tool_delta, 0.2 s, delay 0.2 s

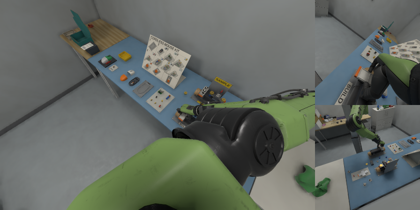R 180 682 284, 1 100 -1, -76 2 65, 19, tips 17 23 107, 17 69 108, 6 45 62, -10 43 55. Base. Camera 772, 0 88 48, 100 0 0

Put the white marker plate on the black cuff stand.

R500500500500500500499t500499500i500500500m500500500r500500500 B500500500
